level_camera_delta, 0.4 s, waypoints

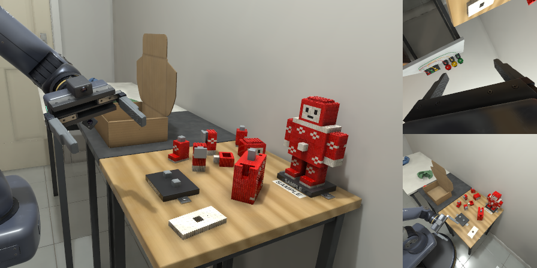R -143 149 459, 69 30 -66, 72 -20 66, 110. Base. Camera 321, 2 30 95, 100 -6 0

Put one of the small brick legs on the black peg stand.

R531512524527531511447 B500500500
